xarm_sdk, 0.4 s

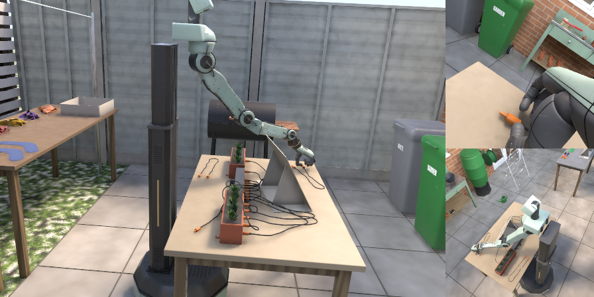R 724 340 13, 3 12 -99, 100 9 4, 13, tips 23 34 128, 24 79 131, 8 53 90, -13 48 80. Base. Camera 342 -1944 803, -6 95 -30, 100 8 5
arm.set_servo_cartesian([724.4, 339.5, 12.6, 177.6, -6.8, 95.4])
arm.set_gripper_position(94)
arm.move_thumb(22.7, 34.0, 128.3)
arm.move_index(23.8, 78.9, 130.9)
arm.move_middle(7.7, 52.8, 89.8)
arm.move_ring(-13.3, 48.3, 79.9)
base.move(0.0, 0.0, 0.0)

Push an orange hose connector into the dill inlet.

arm.set_servo_cartesian([723.3, 341.8, -2.4, 177.4, -6.9, 95.5])
arm.set_gripper_position(98)
arm.move_thumb(22.6, 33.6, 128.3)
arm.move_index(23.3, 79.1, 130.9)
arm.move_middle(7.7, 52.8, 90.0)
arm.move_ring(-13.3, 48.6, 79.9)
